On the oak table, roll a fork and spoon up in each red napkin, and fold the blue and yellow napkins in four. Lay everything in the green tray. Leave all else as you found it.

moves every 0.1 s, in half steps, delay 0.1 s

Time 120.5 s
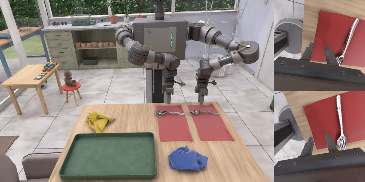C528 R543676536500600497497497400037e495582511 L599683538500600497497497400037e649587516

L499526506
L500518503
L500510500
hold
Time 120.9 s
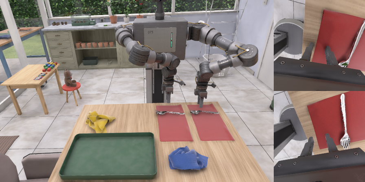C528 R544676539500600497496497400037e496583512 L599687539500600497497497400037e650592518

hold
R500500500498500501500
hold
hold
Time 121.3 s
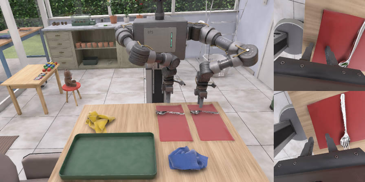C528 R543676539500600496496496400037e496583512 L599687539500600497497497400037e650592518

hold
L499504498496500501500
L499504498493500501497
L500506497493500501500
L499506496496500498495
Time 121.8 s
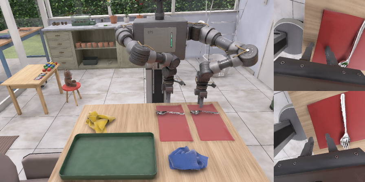C528 R543676539500600496496496400037e497583512 L599687539500600495497495400037e650592518

L500506490497500500495
L500506487497500500495
L500506484496498501495
L500506484497500500495
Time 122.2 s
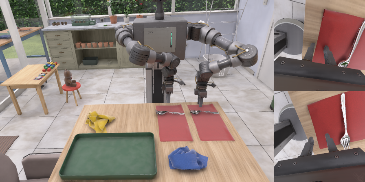C528 R543676539500600496496496400037e497583512 L599687539500600495496495400029e650593518

L500506484496500501495
L500506484496500501495
L499506486497498500495
L500506484
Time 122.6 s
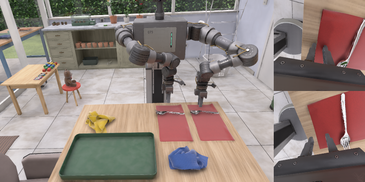C528 R543676539500600496496496400037e497583512 L599687538500600495496495400020e650592518

L499506486
L498506488496500501500
hold
hold
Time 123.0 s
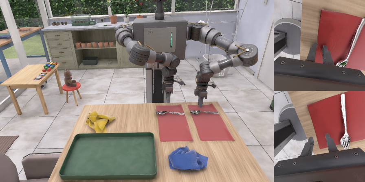C528 R543676539500600496496496400037e497583512 L599687537500600495497495400020e650592518

L500506490497500500495
hold
L498504488
L498504488497500500495
